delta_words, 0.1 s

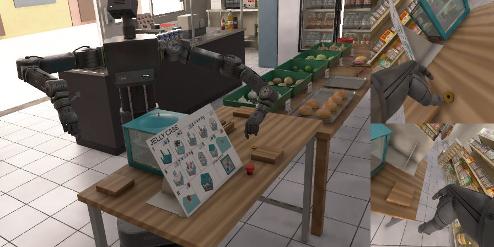R -472 535 1298, 0 100 0, 56 0 -83, 46, tips 12 -1 104, 13 79 106, 5 36 62, -8 33 55, -18 33 50. L 255 692 1528, -3 100 1, 77 2 64, 27, tips 13 -12 104, 13 -66 105, 6 -37 62, -8 -34 56, -18 -33 50. Base. Camera 763, -3 37 93, 100 8 0

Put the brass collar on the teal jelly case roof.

R right 0 open 1t500500500i500500500m500500500r500500500l500500500 L right 10 down 39 away 9 cw 5 tipright 2 close 1t500500500i500500500m500500500r500500499l500500500 B500500500
